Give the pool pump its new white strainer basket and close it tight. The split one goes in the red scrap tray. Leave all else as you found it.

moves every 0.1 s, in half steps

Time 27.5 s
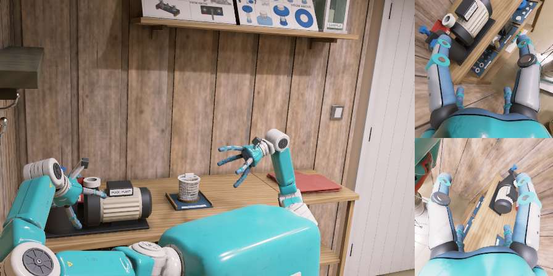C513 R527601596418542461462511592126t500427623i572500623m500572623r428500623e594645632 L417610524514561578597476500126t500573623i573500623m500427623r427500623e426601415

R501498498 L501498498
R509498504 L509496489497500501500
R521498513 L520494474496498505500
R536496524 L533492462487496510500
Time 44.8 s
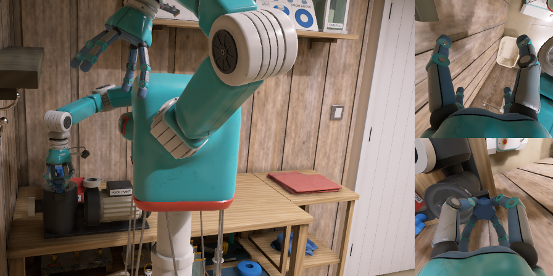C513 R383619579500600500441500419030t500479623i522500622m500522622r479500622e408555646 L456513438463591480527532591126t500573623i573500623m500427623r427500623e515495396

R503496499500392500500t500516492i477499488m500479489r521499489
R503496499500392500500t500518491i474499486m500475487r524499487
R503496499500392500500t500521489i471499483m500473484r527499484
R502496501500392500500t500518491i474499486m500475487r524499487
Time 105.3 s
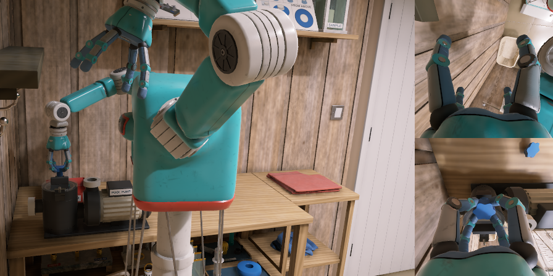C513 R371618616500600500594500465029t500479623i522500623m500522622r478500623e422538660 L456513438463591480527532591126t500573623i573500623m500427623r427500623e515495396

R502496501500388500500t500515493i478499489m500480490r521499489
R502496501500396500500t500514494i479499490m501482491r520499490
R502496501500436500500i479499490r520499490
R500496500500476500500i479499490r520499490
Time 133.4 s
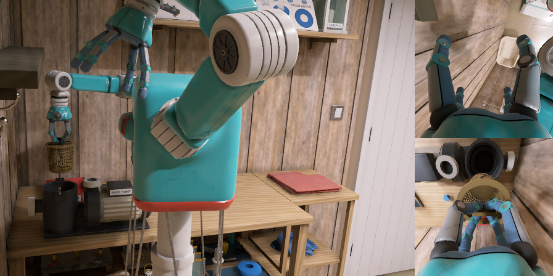C513 R373590614500600500414500551011t500488622i512500622m500513622r489500622e426543662 L457513437463591480527532591126t500573623i573500623m500427623r427500623e516495396

R473504606500528500500
R473512606500528500500
R474524604500528500500
R476534600502528501500
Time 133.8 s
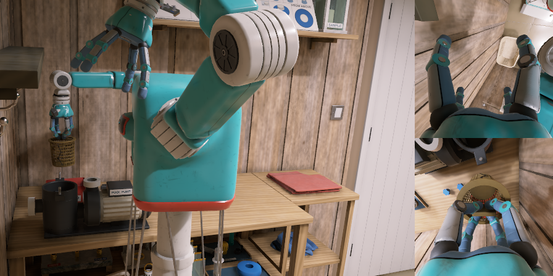C513 R368592634500600499425500566011t500488622i512500622m500513622r489500622e434539666 L457513437463591480527532591126t500573623i573500623m500427623r427500623e516495396

R475546596502528501500t500525481i463501464m500463465r537501465
R477552592500528500500
R478558590500528500500
R478558590502528501500
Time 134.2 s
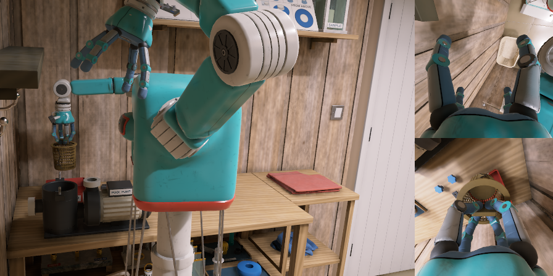C513 R361604658500600499443500582011t500488622i512500622m500513622r489500622e433544666 L457513437463591480527532591126t500573623i573500623m500427623r427500623e516495396

R479560587502526501500
R479562582502524501500
R483562567500518500500
R486558548500512500500
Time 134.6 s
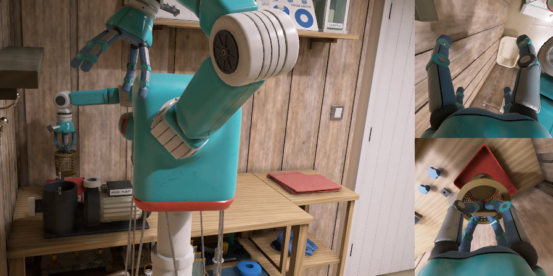C513 R357618675500600499458501591011t500488622i512500622m500513622r489500622e427554662 L457513438463591480527532591126t500573623i573500623m500427623r427500623e516495396

R493546527
R498532510
R501514503
Rt500525482i463501464r537501466
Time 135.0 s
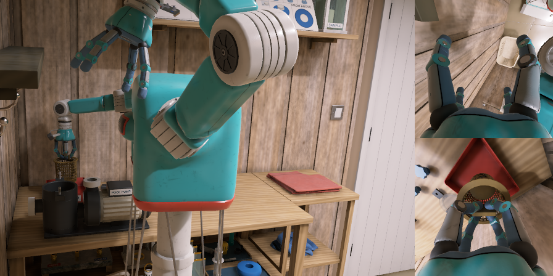C513 R356626679500600500460500592011t500488622i512500622m500513622r489500622e424558658 L456513437463591480527532591126t500573623i573500623m500427623r427500623e516495396

hold
Ri463501464r537501466
R500500500i463501464r537501466
R500514500i463501464r537501466
R501530498i463501464r537501466
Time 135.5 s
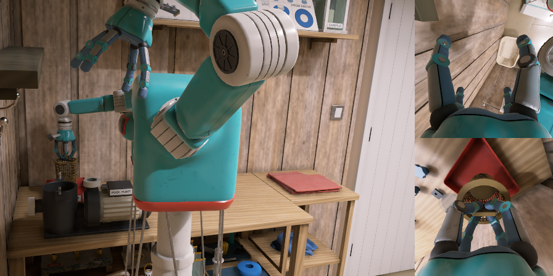C513 R356627679500600500460500592011t500488622i512500622m500513622r489500622e424559658 L457513437463591480527532591126t500573623i573500623m500427623r427500623e516495396

R501546498i463501464r537501466
R502556501i463501464r537501466
R500550500i463501464r537501466
R500538500i463501464r537502466
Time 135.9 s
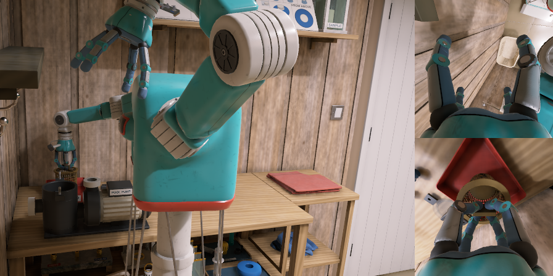C513 R356639679500600500460500592011t500488622i512500622m500513622r489500622e421565654 L457513438463591480527532591126t500573623i573500623m500427623r427500623e516495396

R502524501i463501463r537502465
R502514501i463502463m500462464r537502465
Ri463502464m499463465r537502466
Ri464502465m499464466r537502466
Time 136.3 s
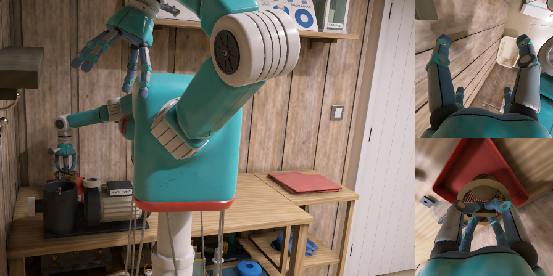C513 R356642679500600500460500592011t500488622i511500622m500512622r489500622e420567652 L457513437463591480527531591126t500573623i573500623m500427623r427500623e516495396

Ri464502465r537502466
Ri464502465r537502466
Rt500519488i470501476m499470477r530502477
Rt500507497i488501494m500488494r512501494
Rt500499500i501500500m500501500r499500500
Rt500498500i502500500m500502500r498500500
R502504501t500497500i502500500m500503500r498500500
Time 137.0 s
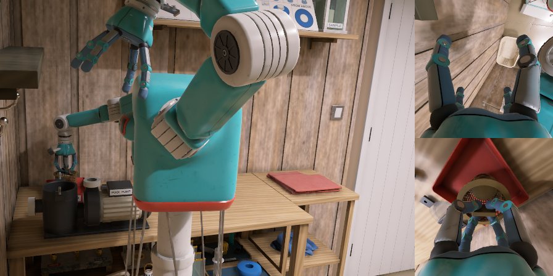C513 R356642679500600500460500592015t500486622i513500622m500514622r486500623e420567652 L457513437463591480527532591126t500573623i573500623m500427623r427500623e516495396

R502486501t500497500i503500500m500503500r497500500
R504464500499500502500t500489500i512500500m500511500r488500500
R523446501500500504500t500487500i514500500m500512501r486500500
R551442502500498506500t500492501i510500501m500508501r491500501
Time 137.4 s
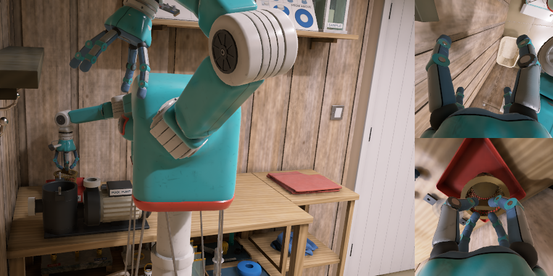C513 R356637679499600500460500592029t500479622i520500622m500521622r480500623e425563658 L456513438463591480527532591126t500573623i573500623m500427623r427500623e516495396

R579454503500494515500t500498501i504500501m500503501e606424572
R597472501500490522500e614390565
R607486499501486524500t500501500i499500500r501500500e592360540 Le502500501
R606492494501484529500e557346513
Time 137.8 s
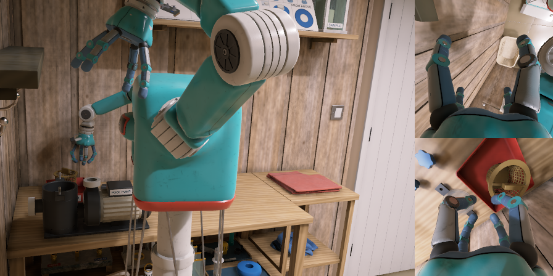C513 R376629680484599501454492588039t500474623i526500623m500526623r474500624e447541671 L457513438463591480527532591126t500573623i573500623m500427623r427500623e516495396

R591492495503486525500e523370492
R566494497504490517500
R546496500504492512500
R543498501504494512500
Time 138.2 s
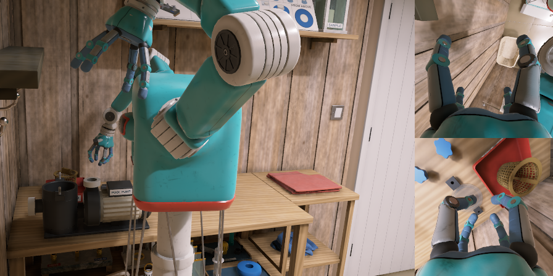C513 R391628679471596502449483584038t500474623i526500623m500526623r474500623e450519668 L457513437463591480527532591126t500573623i573500623m500427623r427500623e516495396

R543496501504494512500
R543494501506492511500
R542492502508494508500
R542494502507494505500e523486501
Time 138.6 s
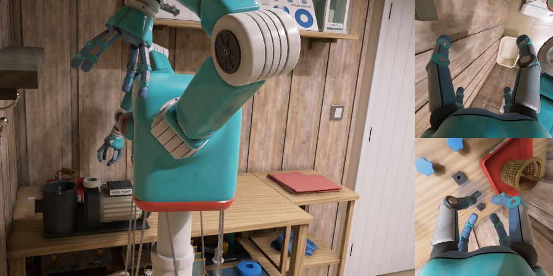C513 R401627680462593506447473580038t500474623i526500623m500526623r474500623e450512666 L457513437463591480527532591126t500573623i573500623m500427623r427500623e516495396

R545496501507494505500e525490502
R549496501507494505500
R560494501508492501500
R582492501511488494500
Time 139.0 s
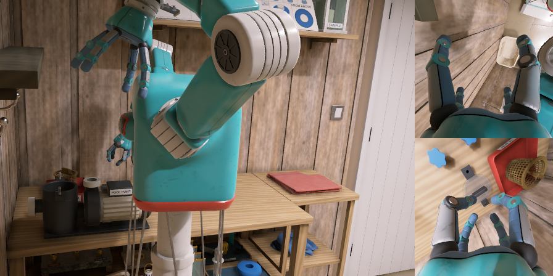C513 R409627680459591508444468577038t500474623i526500623m500526623r474500623e455510666 L457513437463591480527532591126t500573623i573500623m500427623r427500623e516495396

R603490502515486489500
R612490501514486486500
R612490501513486484500
R610490502510484480500
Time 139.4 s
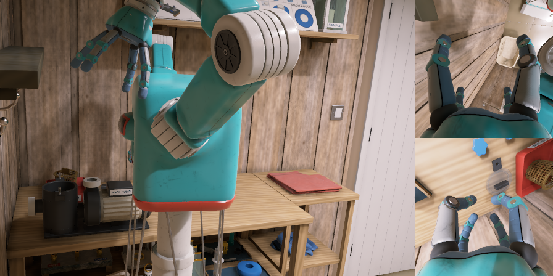C513 R431625681466593514434466567038t500474623i526500623m500526623r474500623e456503663 L457513437463591480527532591126t500573623i573500623m500427623r427500623e516495396

R609490504505484478500
R609488504500484474500
R609488504496482472500
R609488504492482473500
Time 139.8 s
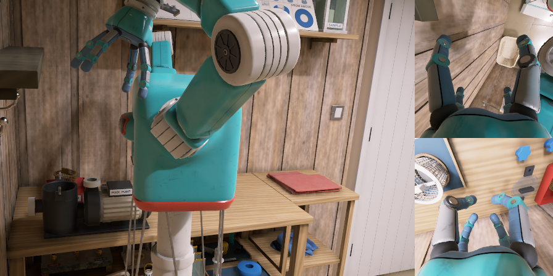C513 R459623682483598513419479555038t500474623i526500623m500526623r474500623e457501662 L457513437463591480527532591126t500573623i573500623m500427623r427500623e516495396

R609490504488484476500
R609494504486484481500
R604500504486486486500
R588512502489492489500
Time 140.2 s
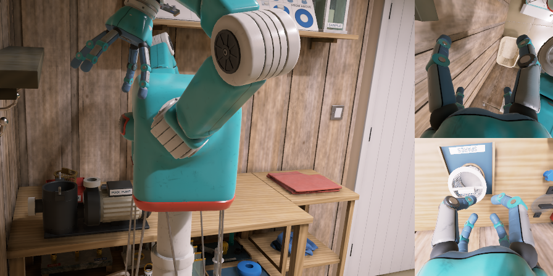C513 R483622683497600503412496546038t500474623i526500623m500526623r474500623e456505664 L457513437463591480527532591126t500573623i573500623m500427623r427500623e516495396

R565522501494496493500
R534526501
R513524501500498500500
hold
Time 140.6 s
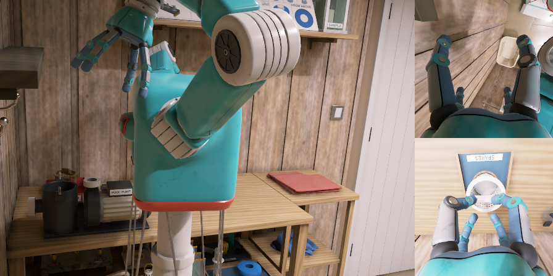C513 R492628683500600500410500544038t500474623i526500623m500526623r474500623e457513668 L457513438463591480527532591126t500573623i573500623m500427623r427500623e516495396

hold
hold
hold
R493514506500496500500
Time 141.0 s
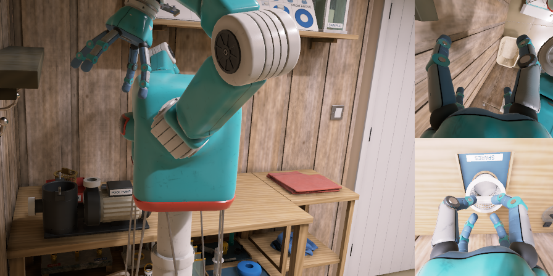C513 R492629683500600500410500544038t500474623i526500623m500526623r474500623e457513668 L457513437463591480527532591126t500573623i573500623m500427623r427500623e516495396

R490530509500492500500
R491544505500490500500
R497548503501492498500
R499540502
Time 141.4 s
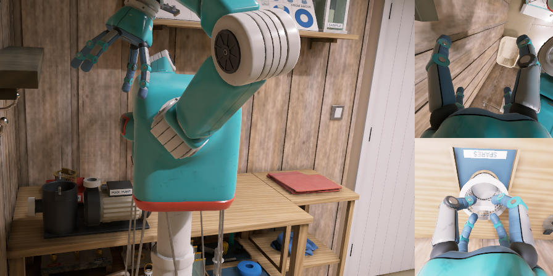C513 R490638684500600500408500538038t500474623i526500623m500526623r474500623e457521670 L457513438463591480527532591126t500573623i573500623m500427623r427500623e516495396

R500526500500498500500
R501512498
R500502500
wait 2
Rt500505500i495500500m500495500r506500500
